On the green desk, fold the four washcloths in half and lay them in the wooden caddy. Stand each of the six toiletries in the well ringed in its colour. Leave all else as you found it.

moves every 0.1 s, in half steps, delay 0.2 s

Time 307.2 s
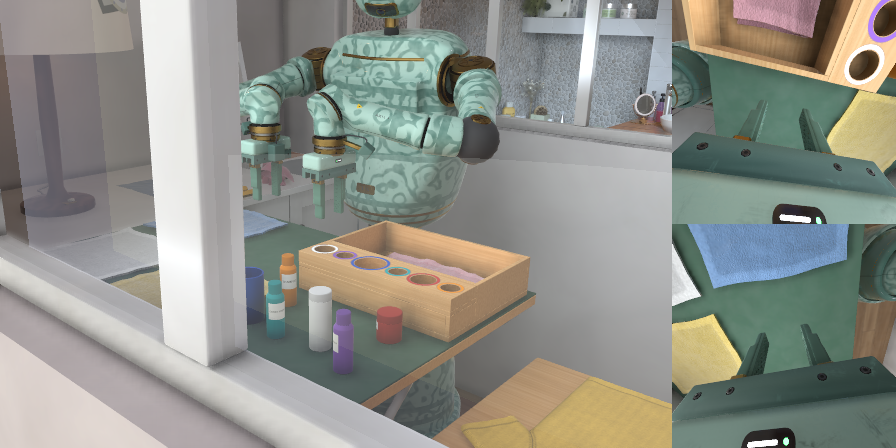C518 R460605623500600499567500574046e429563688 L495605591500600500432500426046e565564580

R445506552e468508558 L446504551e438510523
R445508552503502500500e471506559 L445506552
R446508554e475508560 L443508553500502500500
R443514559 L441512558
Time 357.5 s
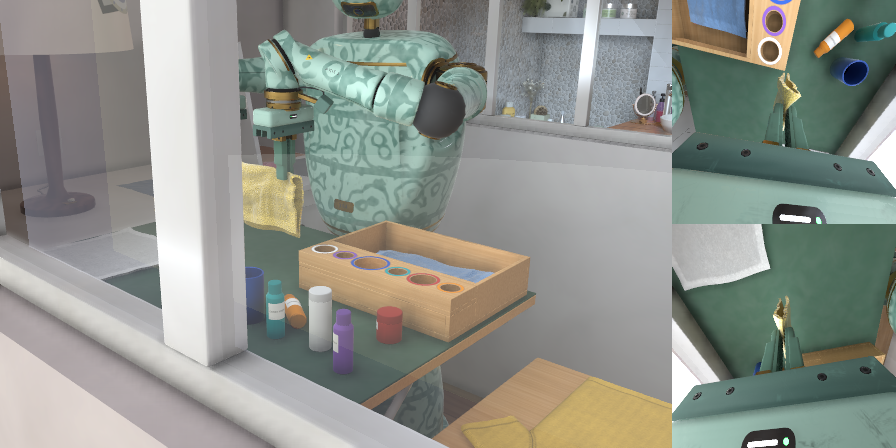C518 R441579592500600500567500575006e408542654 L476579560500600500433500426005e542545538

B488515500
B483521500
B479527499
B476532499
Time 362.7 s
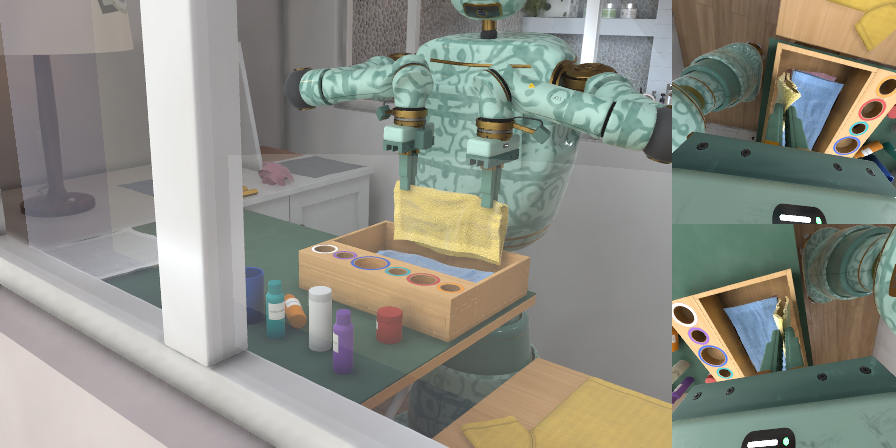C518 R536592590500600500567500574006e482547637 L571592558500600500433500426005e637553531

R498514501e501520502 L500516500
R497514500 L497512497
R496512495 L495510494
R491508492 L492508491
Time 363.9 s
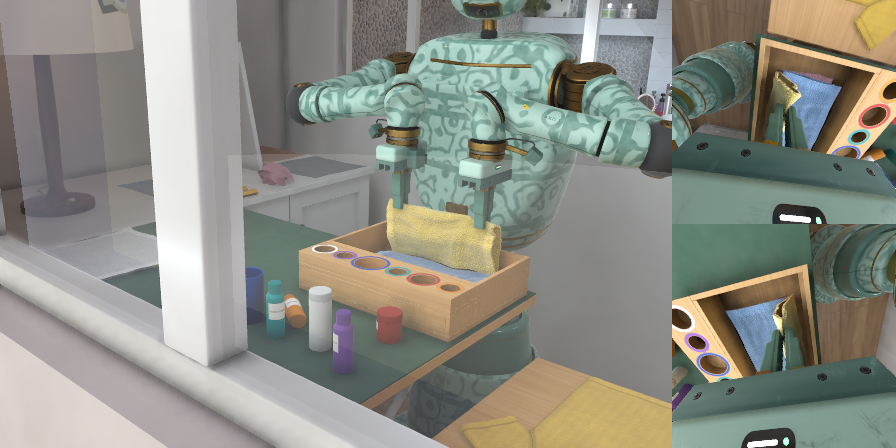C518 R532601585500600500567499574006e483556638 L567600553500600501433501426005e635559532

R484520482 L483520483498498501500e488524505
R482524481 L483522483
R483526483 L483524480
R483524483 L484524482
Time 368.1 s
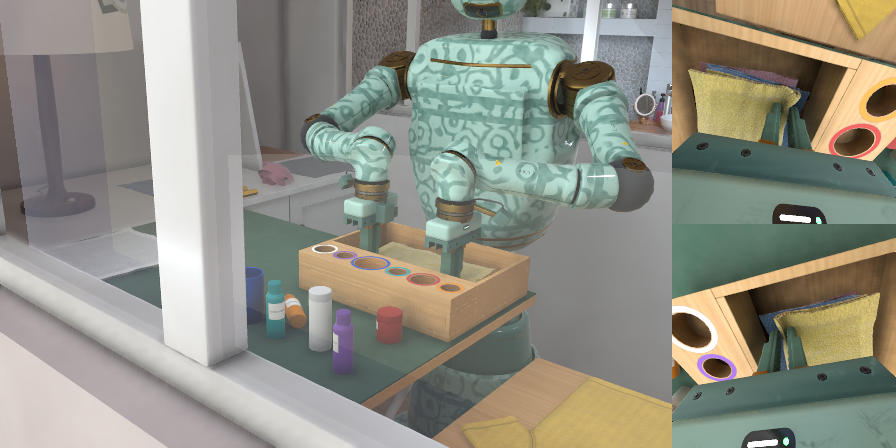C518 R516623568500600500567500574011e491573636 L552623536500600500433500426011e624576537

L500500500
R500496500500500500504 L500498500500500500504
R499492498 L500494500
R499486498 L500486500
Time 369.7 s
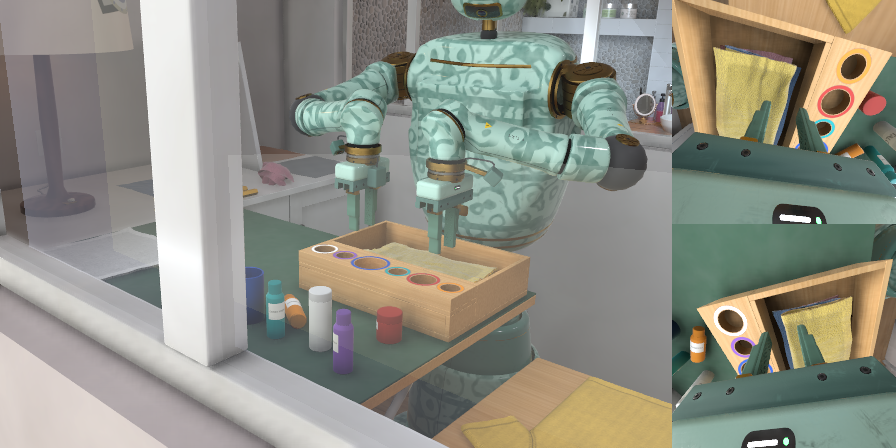C518 R511605571500600500567500574043e485561637 L547605540500600500433500425043e618565534

R476486518 L477486519
R486490512e492500509 L483490511
hold
hold
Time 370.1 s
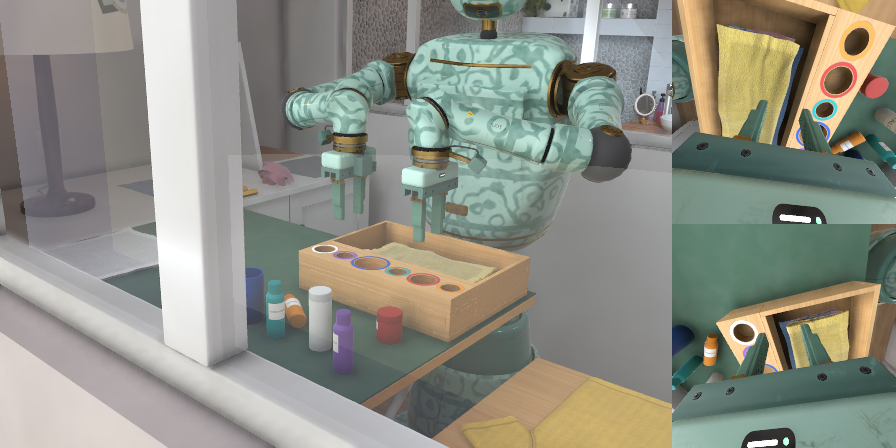C518 R505601575500600500567500574046e480559642 L541601544500600500433500425045e612562534

hold
hold
hold
B501498500
B504494499
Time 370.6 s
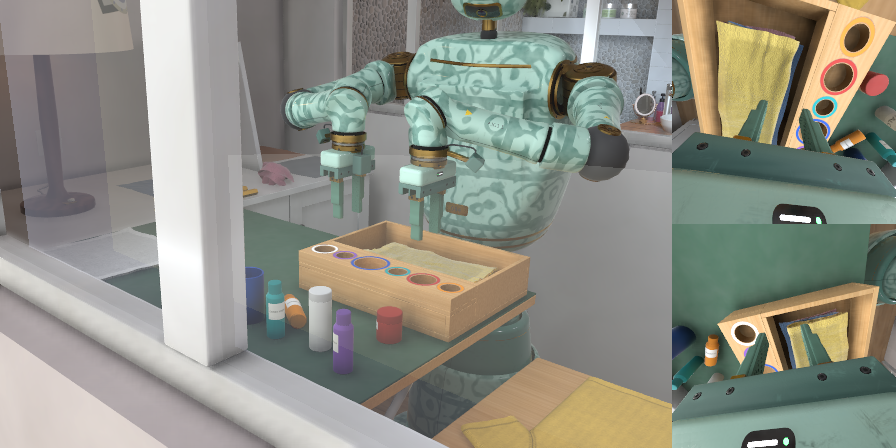C518 R505601576500600500567500574046e480559642 L540601544500600500433500425045e611561534

B507489498
B509484496
B511481496
B514477495
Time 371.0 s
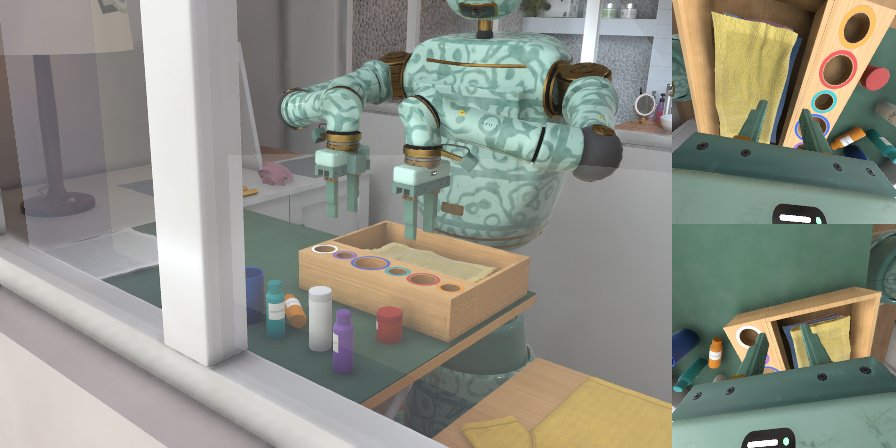C518 R502601577500600500567500574046e477559643 L536601545500600500433500426045e608561535

B516473494
B518469493
B520467493
R500498503 B522464493
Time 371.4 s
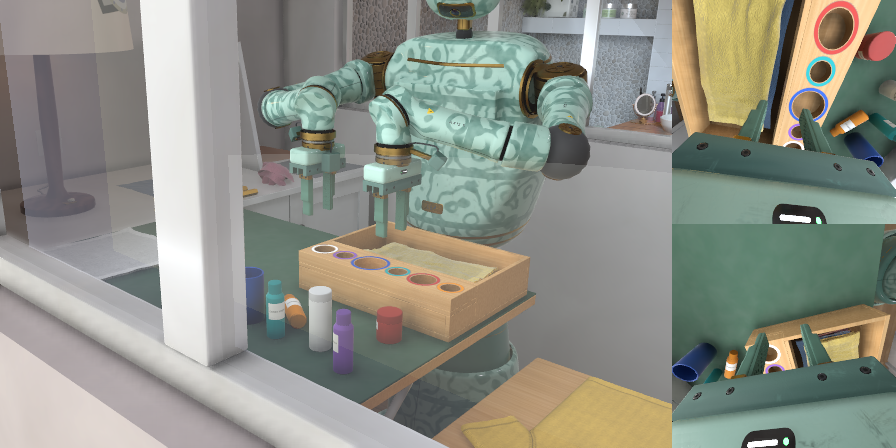C518 R488601581500600500569500573046e466559647 L523601548500600500432500427045e595561537

R498500501 B522462492
B524459491
L500498503 B524458491
B525457491
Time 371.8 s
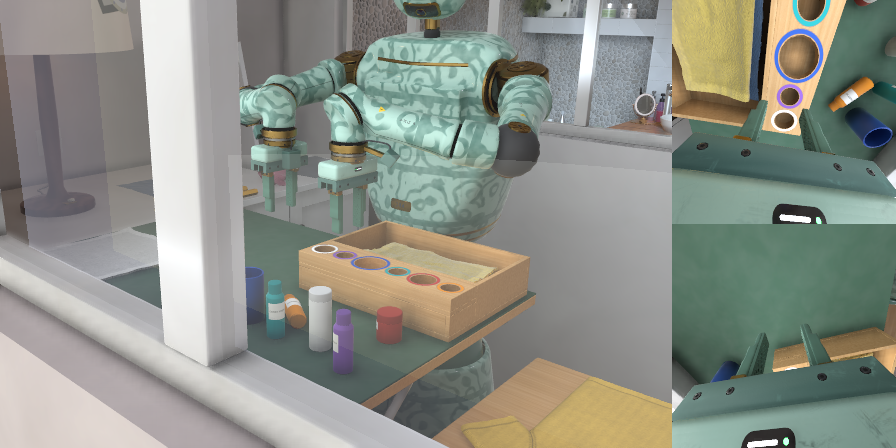C518 R469601587500600500570500571046e448559654 L503601554500600500430500428045e575561541

B525458491
B525458491
B524459491
B524460492
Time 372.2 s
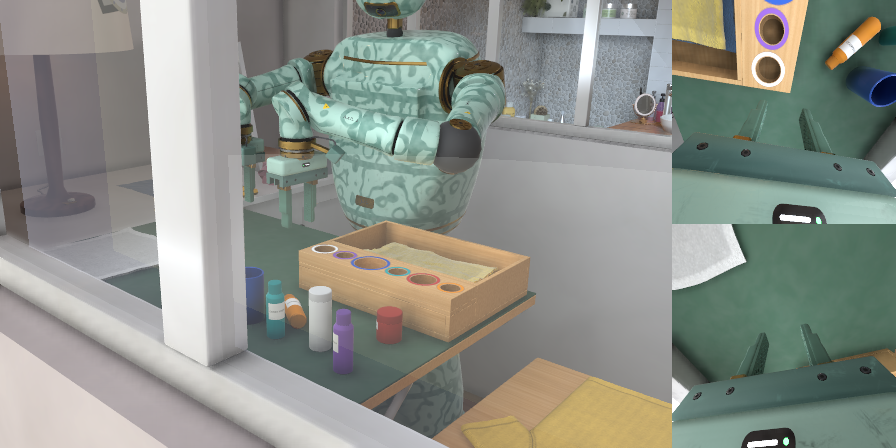C518 R446601595500600500572500569046e428559662 L479601561500600500428500430045e551561546

B523461492
B521464492
B520466492
B518469493
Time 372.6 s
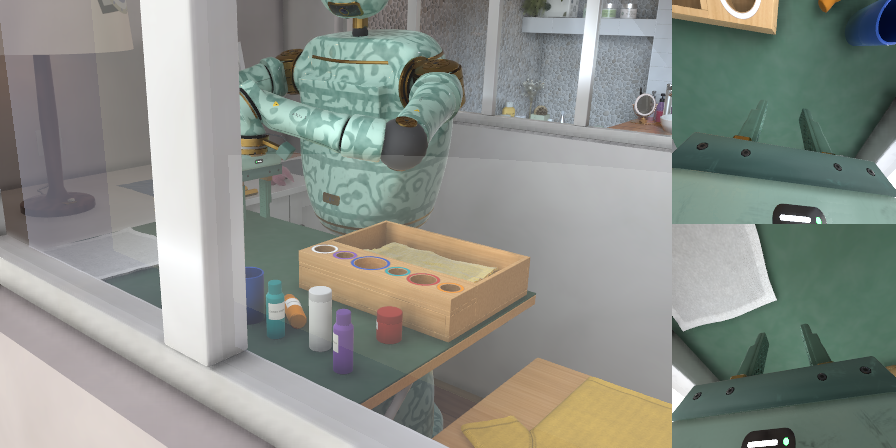C518 R425601603500600500574500568046e409559670 L458601568500600500427500432045e529561551

B516473495
B514477495
B512480496
B509484497
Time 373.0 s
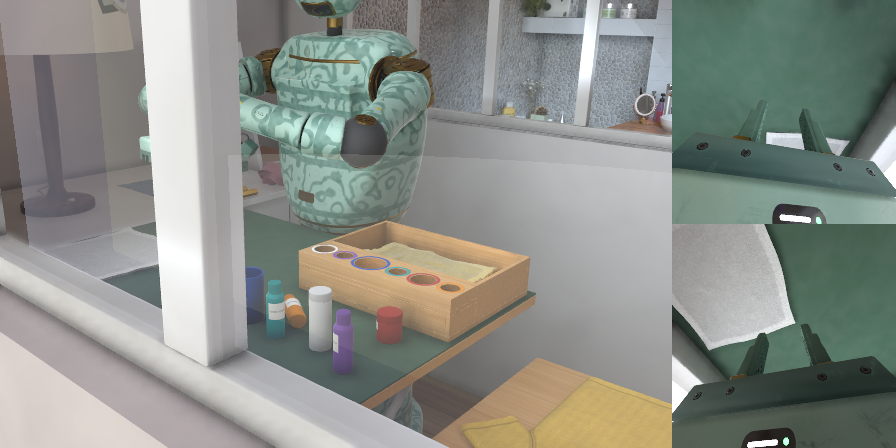C518 R410601609500600500575500566046e394559677 L442601573500600500425500433045e512561555

B507489498
B504494498
hold
hold
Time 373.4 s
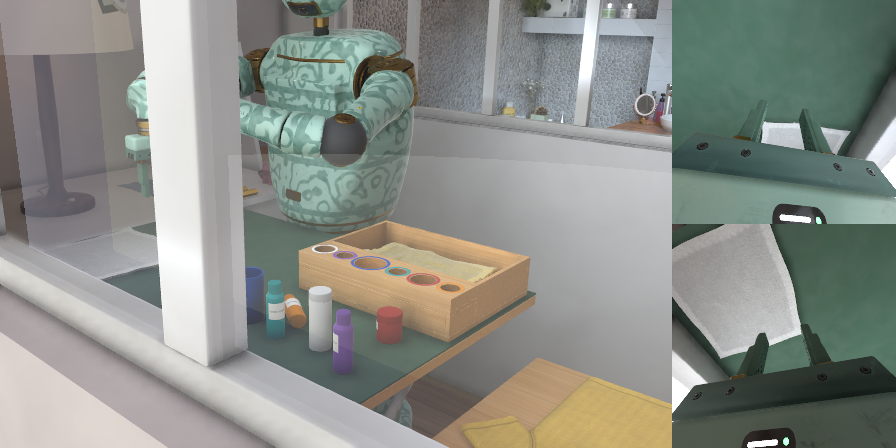C518 R403601612500600500576500565046e386559681 L434601576500600500425500434045e503561558

hold
hold
hold
R488500502 L491500502
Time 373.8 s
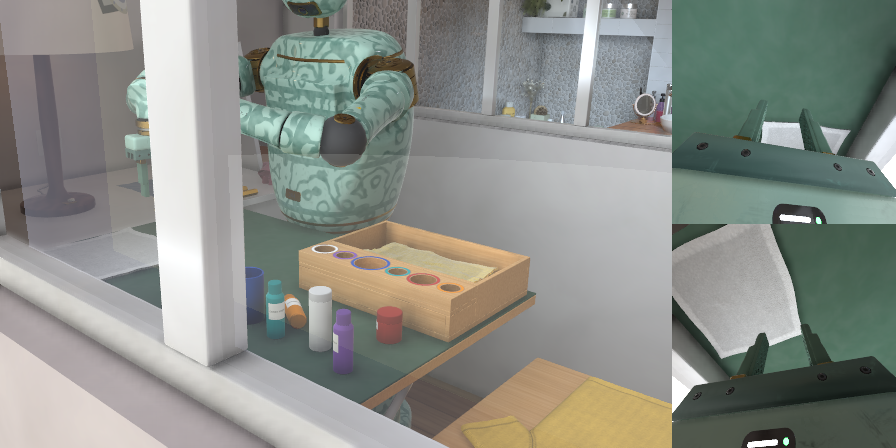C518 R403601612500600500576500565046e386559681 L434601576500600500425500434045e502561558

R477502504500498500500 L480502504500498500500
R465506506 L467506507
R457510508500498500500 L461508510500498500500
R451510507500496500500 L457510511
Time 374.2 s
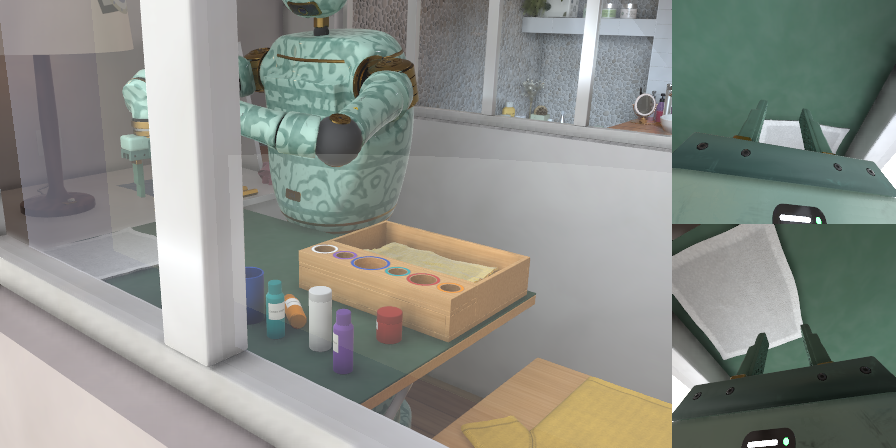C518 R399602612500600500575500566046e385559682 L431602577500600500425500434045e500561559

R448512507500496500500 L454512510498496501500
R446512507500496500500 L452514509
R448514507500496500500 L454514510501496502500
R448516507498496501500 L452516512501496502500
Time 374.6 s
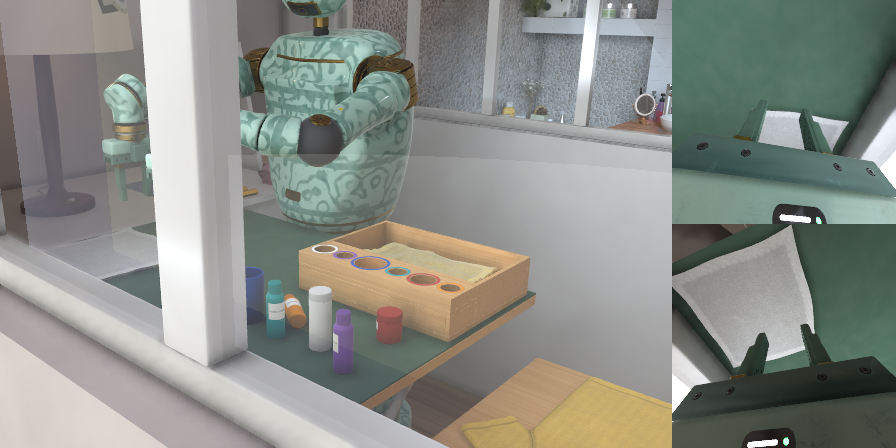C518 R389604614500600500574500568046e384562685 L421604579501600500427500432045e492562563

R450518506498496501500 L455518512498496501500
R447520506501496502500 L452520514498494501500
R446524507501496502500 L451524513
R448526507498496501500 L452526512500496500500
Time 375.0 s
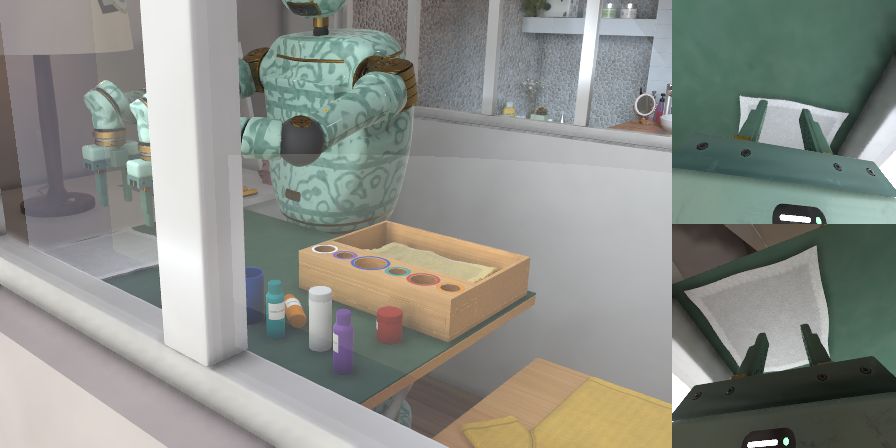C518 R378608615501600500571499570046e384564687 L411608581501600500429500430045e483564570

R453528506498496501500 L456528513501494502500
R461528504498496501500 L465526511500496503500
R471526503 L474528506498498501500
R479524502500498500500 L483526504498498501500
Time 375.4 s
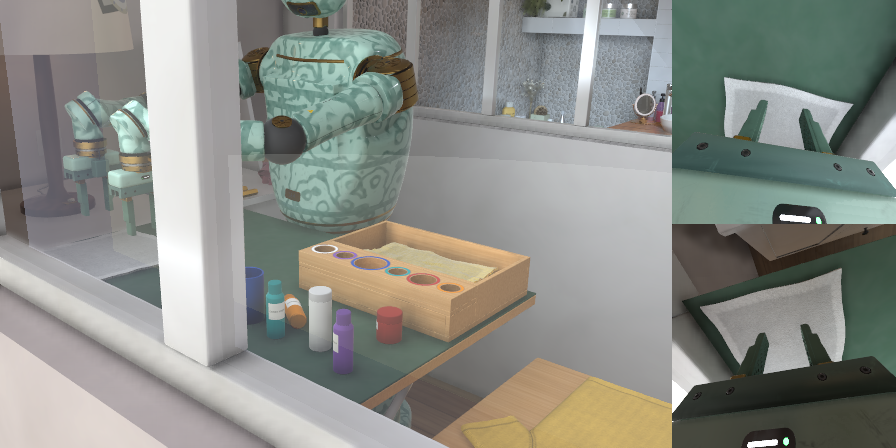C518 R367614617500600500569499572046e385566686 L401614584501600501431501427045e474565579

R486526502500498500500 L487526506
R490528501 L490528503
R491528502 L491528502500498500500
R491526502 L493526504
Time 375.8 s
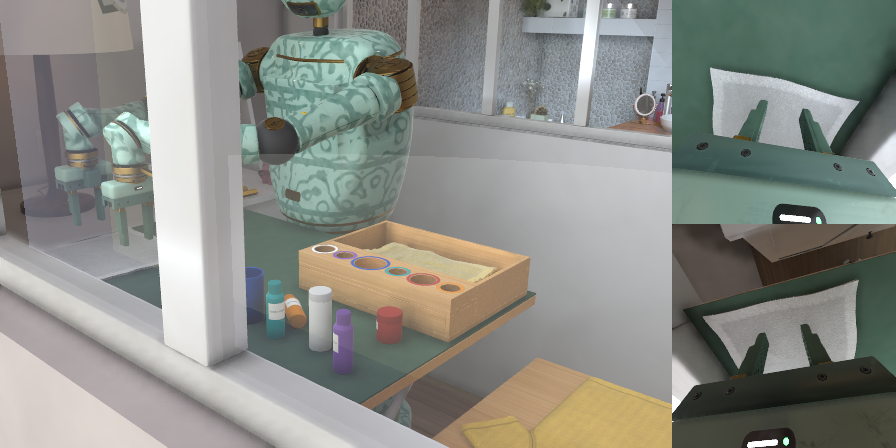C518 R362620617501600500568499573046e386568685 L397620584500600500432500427045e470567584

R494526502498498501500 L495526504
R497524500 L498524501498500501500
R498522501 L498522501
R500520500 L498522501
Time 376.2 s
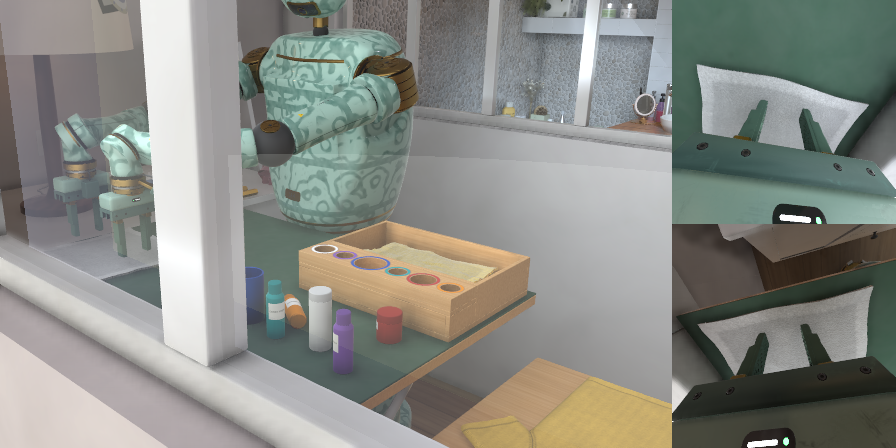C518 R361626617500600500567500574046e387571685 L396626585501600500433501426045e468569588

R500520500 L498520501
R500518500 L500518500
R501516502 L500516500
R501512502 L503512500
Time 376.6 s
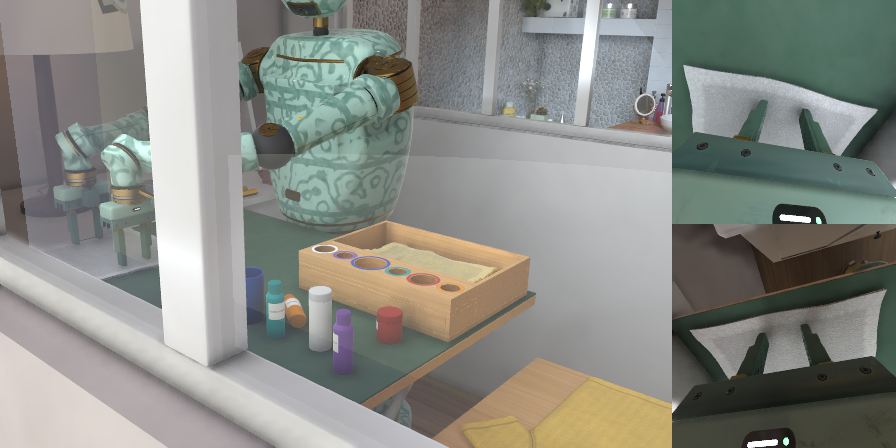C518 R360630617500600500567500574046e388573684 L396630585500600500433500426045e468570590

R501508502 L503510500
hold
R501506502
hold
hold
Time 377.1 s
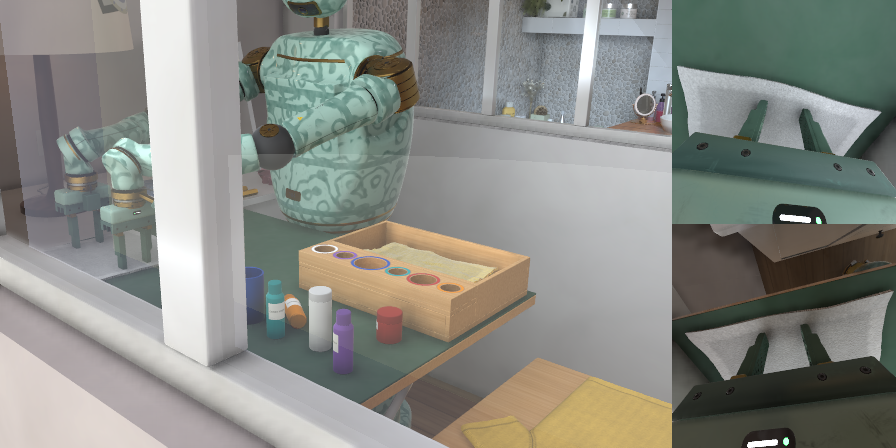C518 R360632617500600499567501574046e389574684 L396632585500600500433499426045e468571590

R501506502502500499494 L501510502502500499494
hold
R500506500
hold
R500506500500500500493 L503508500500500500493
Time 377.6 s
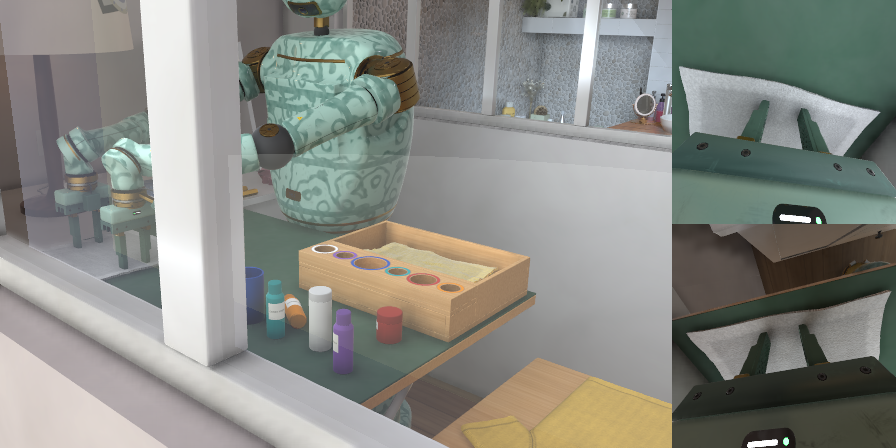C518 R360632617500600500567500574041e389574684 L396632585500600500433500426041e468571591

hold
hold
hold
R500506500502500499493 L503510500502500499493
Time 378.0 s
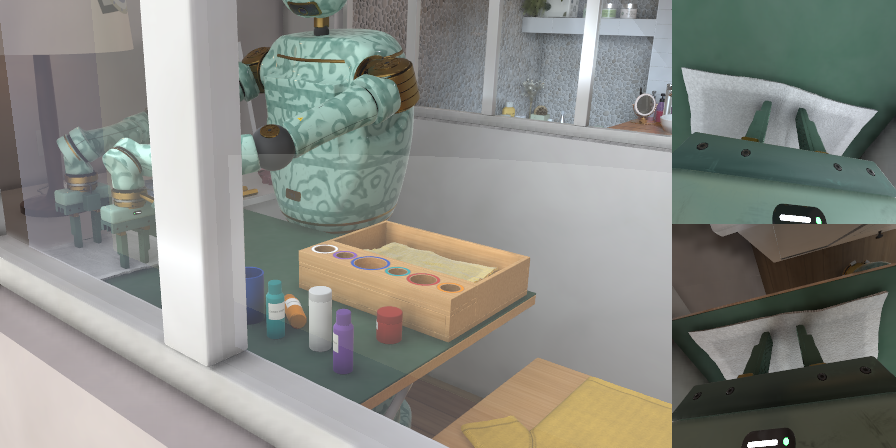C518 R360632617500600500567501574035e389574684 L396632585499600499432499426035e468571590

hold
hold
hold
R501506502500500500493 L503510500500498497492
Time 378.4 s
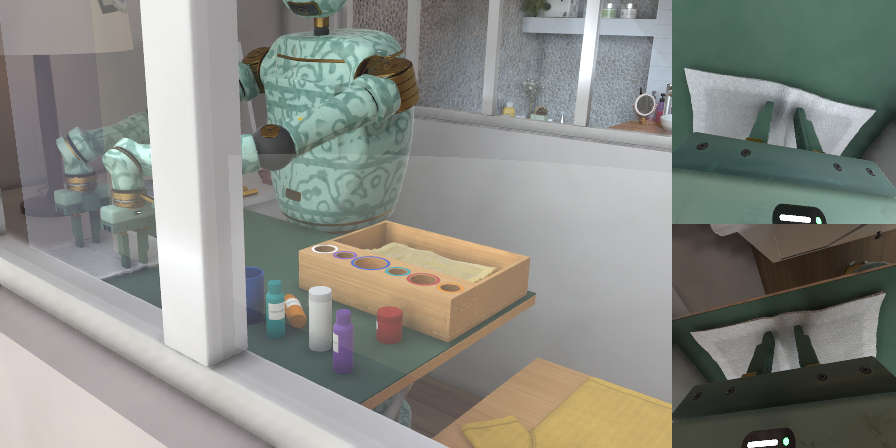C518 R360632617500600500567500574028e389574683 L396632585499600500432499426029e468571590

hold
hold
L503508500500500500500
R500506500502500499493 L503508500500500500493
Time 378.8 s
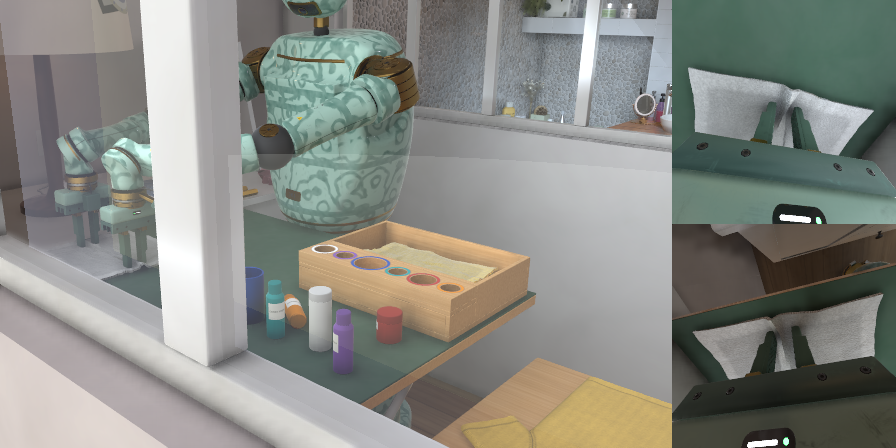C518 R360632617500600500567500574022e389574684 L396632585500600500433500426023e468571590

hold
hold
hold
R501506502500502500494 L502510499502500499493
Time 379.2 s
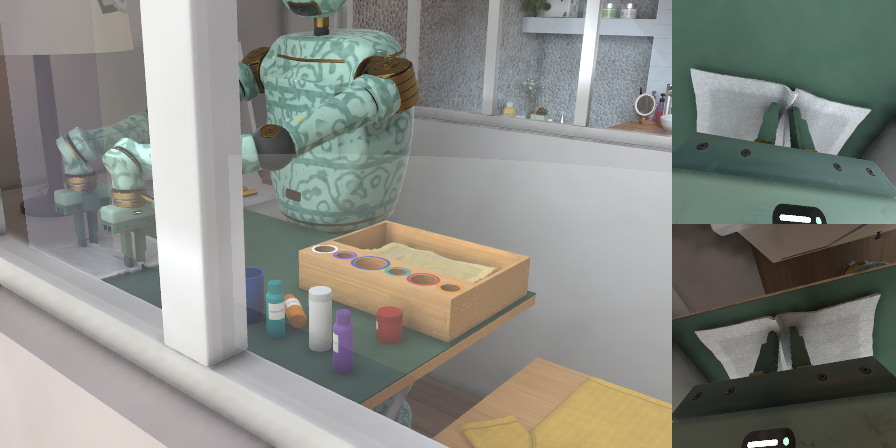C518 R360632617500600500567500574016e389574683 L396632585500600499433499426017e468571590

hold
hold
hold
R501506502502500499495 L503510500500500500496
hold
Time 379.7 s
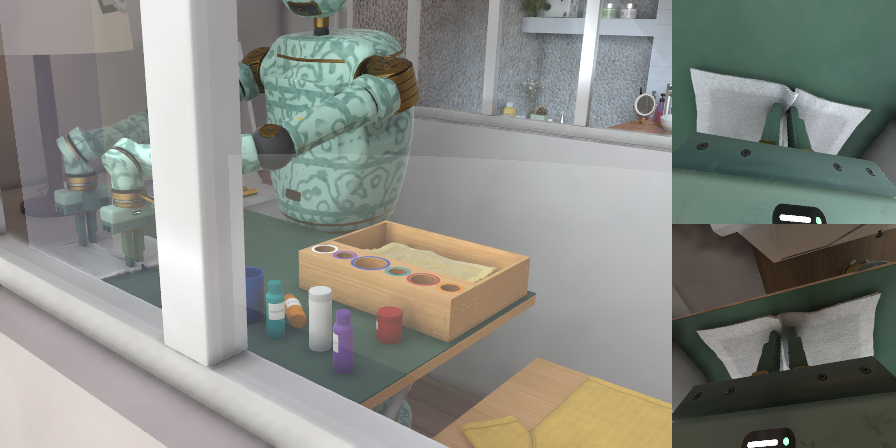C518 R360632617500600500567501574012e389574684 L396632585500600500433500426011e468571590

hold
hold
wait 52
R501500502 L503502500
R501494502 L503496500
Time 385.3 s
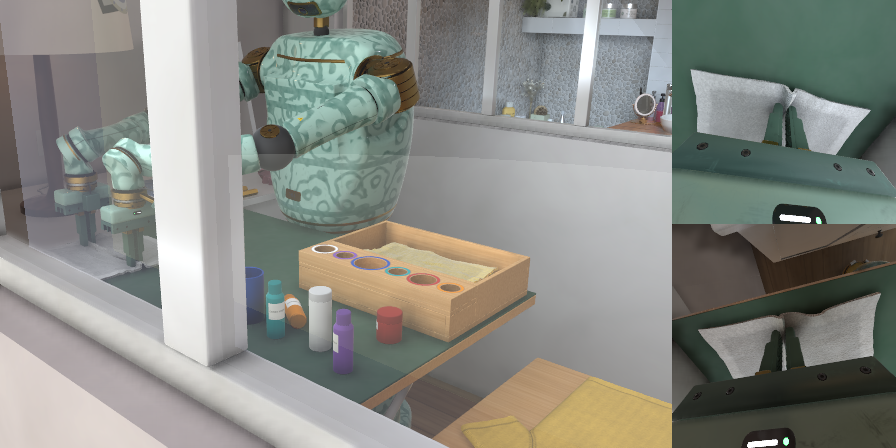C518 R360632617500600500567500574007e389574683 L396632585499600500432499426006e468571590

R500484503 L502486499
R501474504 L502474499
R501468502 L501468502
R501466502 L501466502
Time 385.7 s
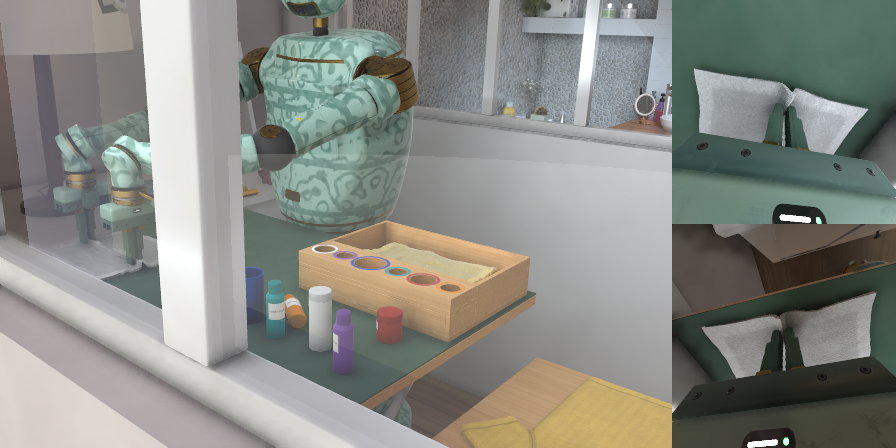C518 R360630617500600500567500574005e389573684 L396630585500600500433500426005e468571589

R500462500 L500462500
R501460502 L502460499
R501456502 L503456500
R501452502 L503450500
